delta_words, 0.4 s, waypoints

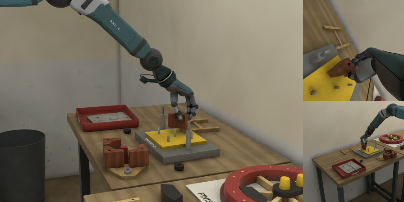R 114 414 1417, 12 97 -19, 86 0 51, 17, tips 15 32 124, 24 65 125, 6 63 124. Base. Camera 1361, 0 24 97, 100 0 0

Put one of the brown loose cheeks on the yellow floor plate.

R left 1 down 4 tipaway 0 close 15t504534484i497478492m499485493 B500500500
